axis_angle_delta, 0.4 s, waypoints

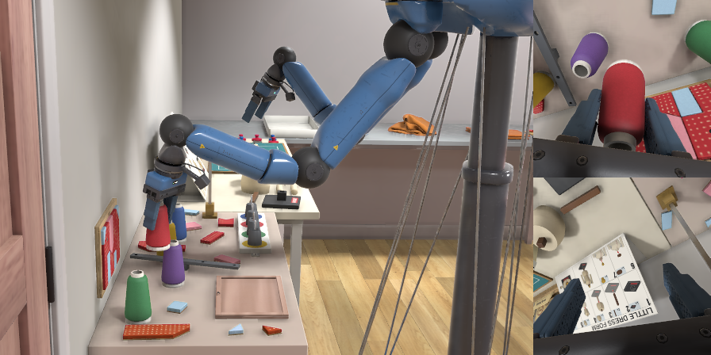R 642 -300 324, 48 -4 -88, 7 100 0, 94. L 593 475 182, 25 -5 -97, 19 98 0, 50. Base. Camera -121 1815 646, 31 -92 -23, -95 -32 2

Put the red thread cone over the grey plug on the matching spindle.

right position: 0.0 0.0 0.0
left position: 1.7 -7.8 5.3; rotation: -0.68 0.55 -0.48 0.3; gripper: 4.0
base: 0.0 0.0 0.0
